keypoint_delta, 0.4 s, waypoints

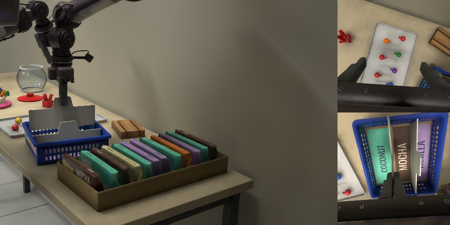R -332 405 1453, 0 100 0, 44 0 -90, 2. L -409 324 1732, 29 93 24, 74 -6 -67, 110. Base. Camera 564, 1 28 96, 100 -4 0

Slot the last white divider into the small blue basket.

R500545499502500495498500503 L500500500 B500500500
